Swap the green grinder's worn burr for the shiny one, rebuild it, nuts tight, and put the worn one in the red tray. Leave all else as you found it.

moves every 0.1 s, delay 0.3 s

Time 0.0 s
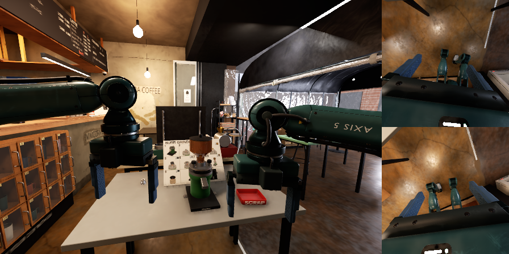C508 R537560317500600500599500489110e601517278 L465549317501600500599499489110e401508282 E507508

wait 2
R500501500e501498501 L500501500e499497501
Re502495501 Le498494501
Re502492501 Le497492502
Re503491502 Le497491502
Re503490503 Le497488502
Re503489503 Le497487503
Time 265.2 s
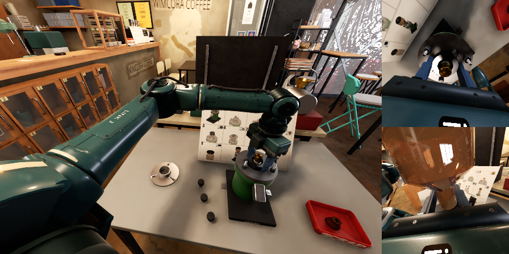C535 R618556293421500562562500579042e630543190 L556591328500600500536500407057e481536331 E529535

L500499500
hold
hold
hold
L500500500500500500512
L500501500
L500502500
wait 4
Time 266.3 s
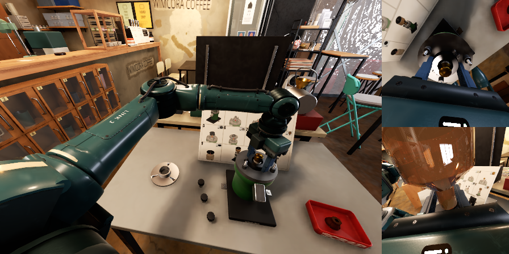C535 R618555293421500562562500579042e631543191 L556591328500600500536500407062e481536331 E529535

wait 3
L499501500
hold
hold
L500492500
L500483500
L500475500
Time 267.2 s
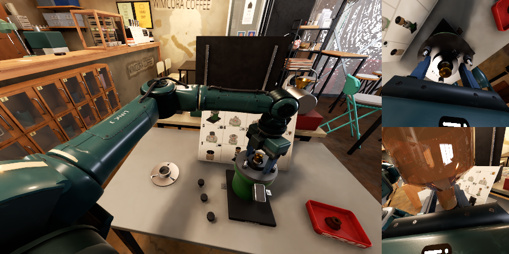C535 R618556293421500562562500579042e630543191 L556592328500600500536500407069e481536331 E529535

L500472500
L499470501
L496471501500500500513
L484480503e486488503
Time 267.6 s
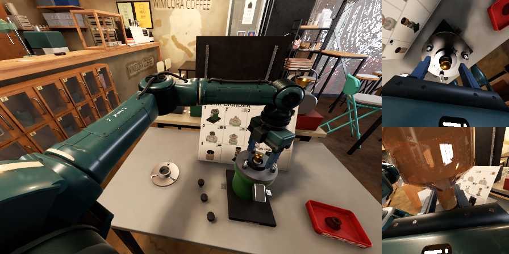C535 R618556293421500562562500579042e630543190 L556583328500600500536500407069e481533330 E529535

L471489507e473493508
L460496510e462497510
L453499511
L449501511
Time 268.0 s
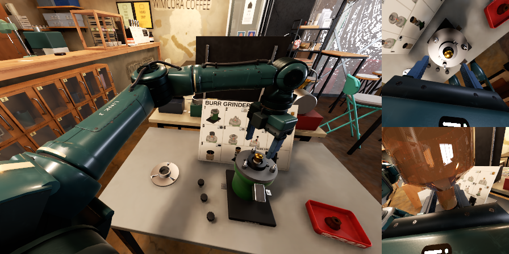C535 R618556293421500562562500579042e630543191 L551573329500600500536500407082e478528331 E529535

L449503511
L449508511
L450513511e452509498
L452518511e453508494
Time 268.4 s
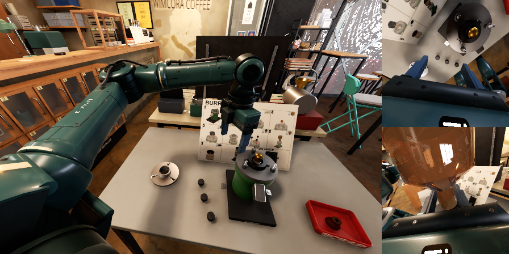C535 R618555293421500562562500579042e630543190 L530573333501600500536500407082e458528334 E529535

L455523510
L458528509
L460532508
L461535508
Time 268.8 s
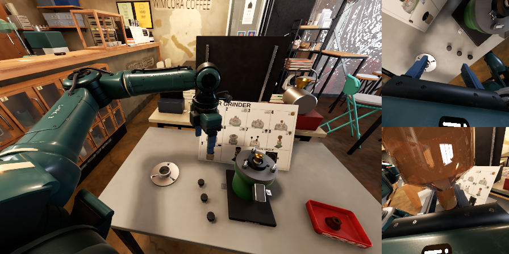C535 R618555293421500562562500579042e631543190 L508579338501600500536500407082e436531333 E529535

L463536508
L464536508
L464536508
L466534507
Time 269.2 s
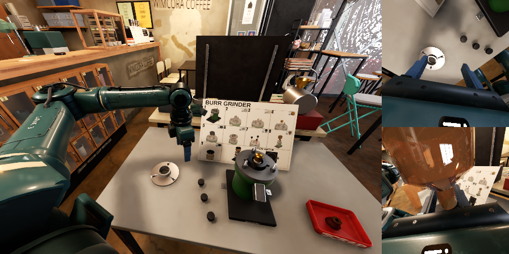C535 R618555293421500562562500579042e630543190 L491594341501600500536499407082e419539328 E529535

L470531506
L480527504e488502491
L489523502
L495518501
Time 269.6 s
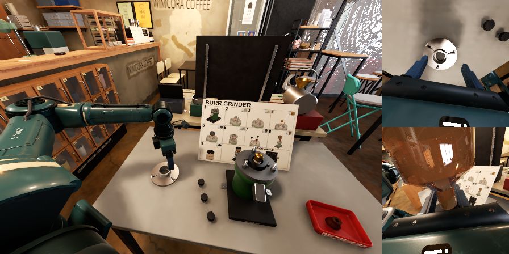C535 R618555293421500562562500579042e631543190 L476610344501600499536499407082e406545320 E529535

L497515500
L499508500
hold
hold
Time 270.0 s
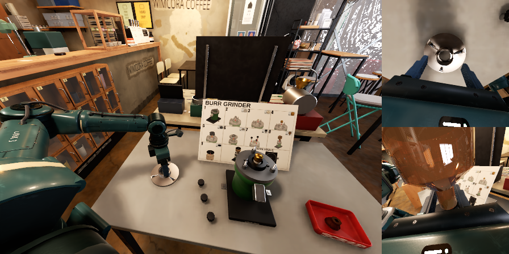C535 R618556293421500562562500579042e630543190 L471619345501600500536499407082e403547318 E529535

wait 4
L500505501500500501486
L500511501
L500515500
L500515500501500500500
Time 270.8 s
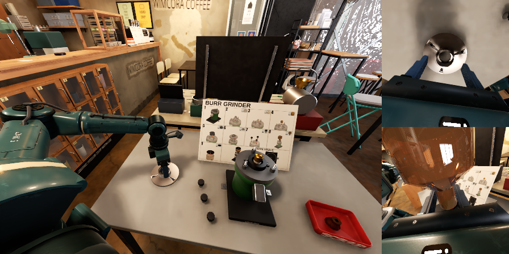C535 R618556293421500562562500579042e630543190 L471621345500600500537500407082e403547318 E529535

L500513500
L500510500
L500506500
hold
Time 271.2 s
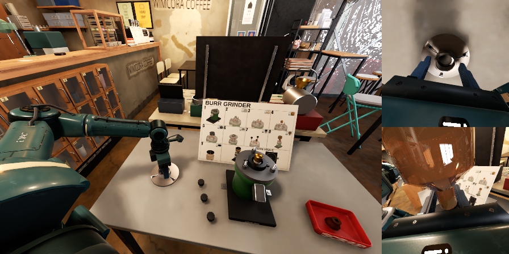C535 R618556293421500562562500579042e630543190 L471627346499600500537500407068e405549319 E529535

hold
L500500499500500500477
hold
L499499500
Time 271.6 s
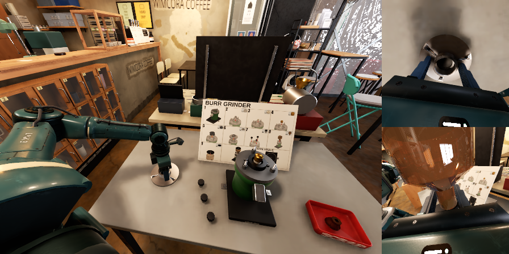C535 R618556293421500562562500579042e630543190 L471630346499600500537501407068e405550319 E529535

hold
hold
hold
hold
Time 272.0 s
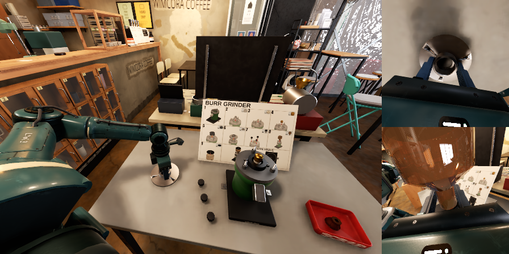C535 R618556293421500562562500579042e630543190 L471630345499600500537501407054e405550319 E529535

L501499500
L501498500
hold
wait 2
L500491500
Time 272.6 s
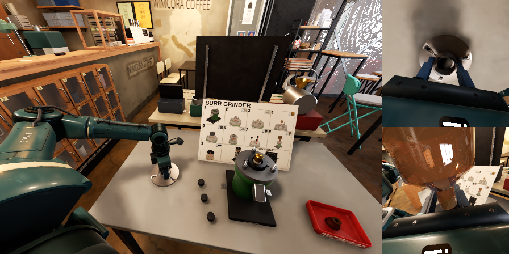C535 R618556293421500562562500579042e630543190 L471629346499600500537501407054e405550319 E529535

L500482500
L500474501
L501469500
L506468499
L512468498
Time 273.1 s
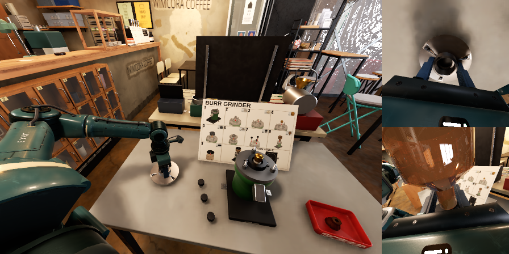C535 R618556293421500562562500579042e630543190 L471626346499600500537501407054e405549319 E529535

L523466495
Re500501500 L532464493e522488516
L537463492e527485518
L537463492
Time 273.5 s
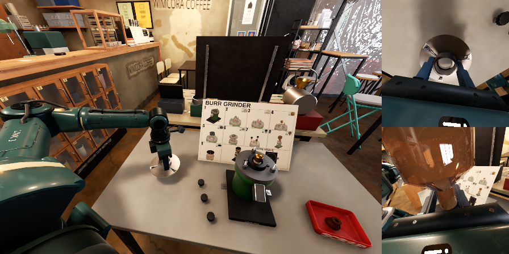C535 R618556293421500562562500579042e631543190 L474612345500600500536500407054e404546319 E529535

L537463492
L538463492
L540465492
L541468491
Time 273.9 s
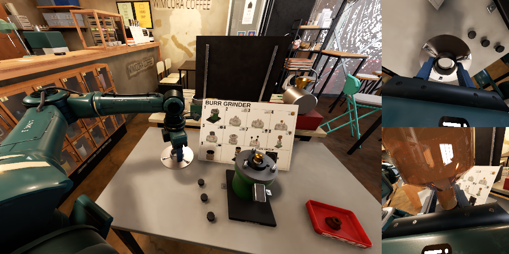C535 R618555293421500562562500579042e630543190 L489596342499600500536501407054e416540327 E529535

L544472490e543483509
L547477490e545483506
L549483489e548486503
L550489489500500499500e549490500
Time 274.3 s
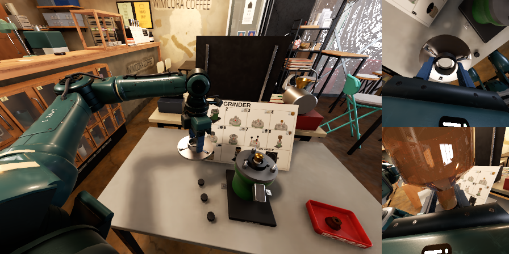C535 R618555293421500562562500579042e630543190 L506580338499600500536501407054e432534333 E529535

L551493489
L551497488
L550499488
L546501490
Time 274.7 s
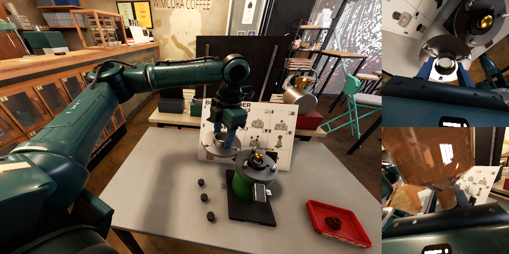C535 R618555293421500562562500579042e630543190 L528572334499600500536501407054e454527334 E529535

L534506493
L521511496
L510514498
L503514499e503503500
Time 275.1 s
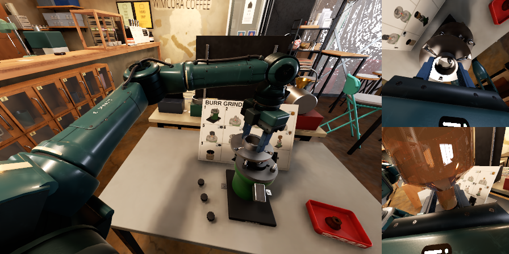C535 R618555293421500562562500579042e630543190 L547572329499600500537500407054e476527331 E529535

L500508500
L499501501
hold
hold
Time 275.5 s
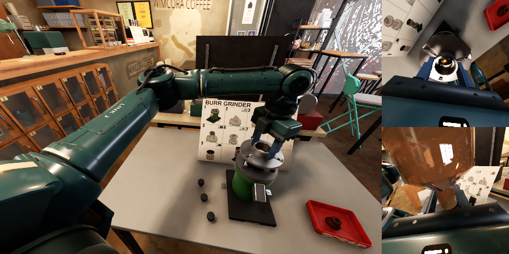C535 R618555293421500562562500579042e630543190 L556578328500600501536501407054e481529329 E529535

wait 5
L500500499
hold
hold
L499499500
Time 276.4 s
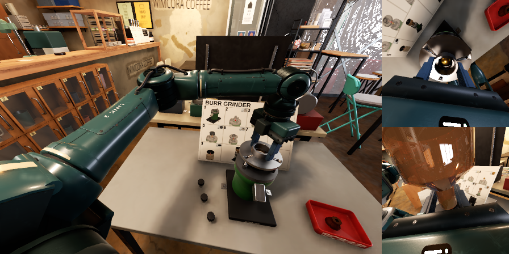C535 R618555293421500562562500579042e630543190 L556578328500600501537501407054e481529330 E529535

hold
L500499500
L500501500499499500500
L500503500
L500504500
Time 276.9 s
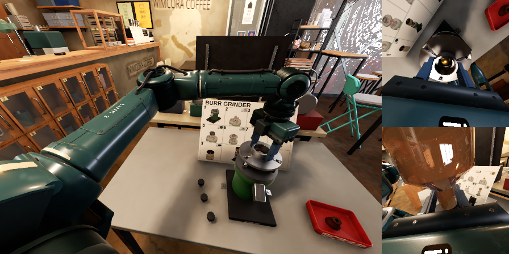C535 R618555293421500562562500579042e630543190 L555579328500600501537501407054e481529330 E529535

L500504500
L500505499
L500505499
L500504500
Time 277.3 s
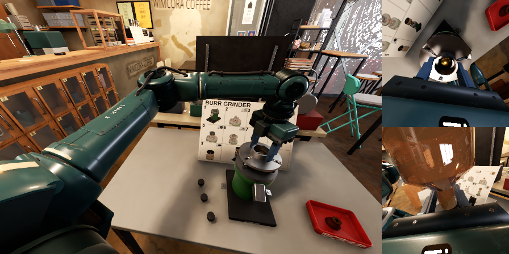C535 R618555293421500562562500579042e630543190 L556580328500600500537500407054e481530330 E529535

L500504500
L500504500
L500504500
L500504500
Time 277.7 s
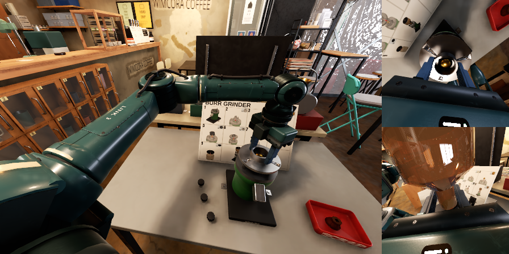C535 R618555293421500562562500579042e630543190 L556583328500600500537500407054e481532330 E529535

L500504500
hold
hold
L500499500500500500500
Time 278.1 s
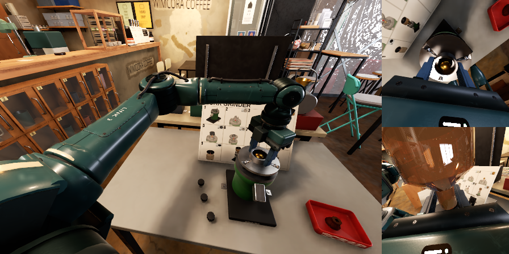C535 R618555293421500562562500579042e630543190 L556585328500600500537500407054e481533330 E529535

hold
hold
hold
L500500500500500500512
L500501500
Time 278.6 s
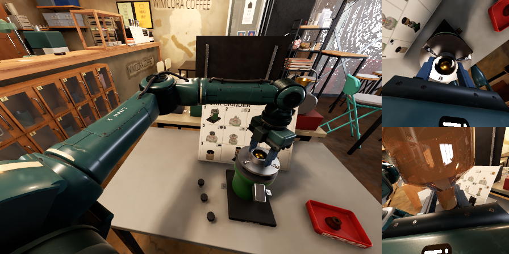C535 R618555293421500562562500579042e630543190 L556585328500600501537501407054e481533330 E529535

L499503500
L499503500499501500500
hold
L500501500500500500500
hold
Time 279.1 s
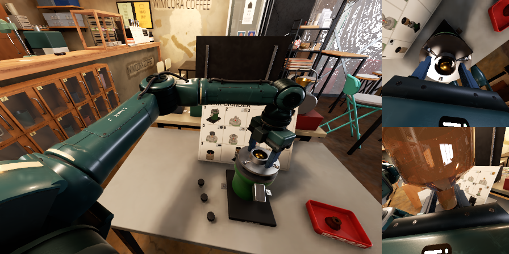C535 R618555293421500562562500579042e630543190 L556585328500600501537501407066e481533330 E529535

hold
L500492500
L500484500
L500476500
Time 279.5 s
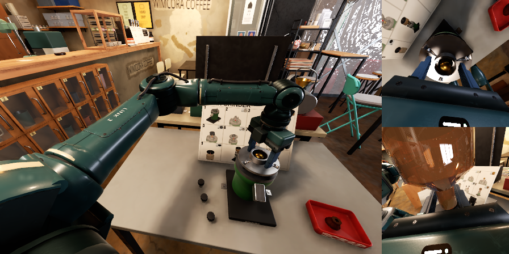C535 R618555293421500562562500579042e630543190 L556586328500600500537500407066e481533330 E529535

L497473500500500500487
L487477501500498500500
L476485502500495500500
L464493503500493500500e464493509
